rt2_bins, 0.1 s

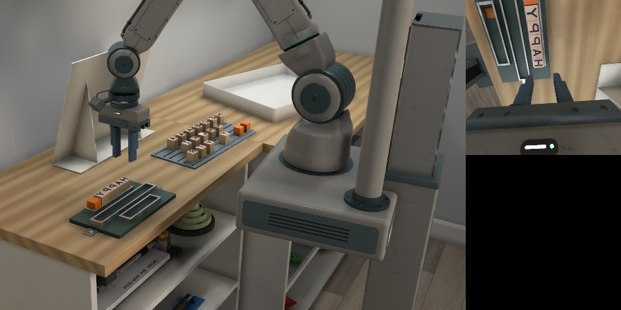R 489 91 899, 0 1 -100, 99 -13 0, 34. Base. Camera -176 1294 1505, 29 -87 -40, -94 -34 5

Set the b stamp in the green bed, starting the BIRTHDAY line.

0 127 106 128 128 128 127 177 128 128 128
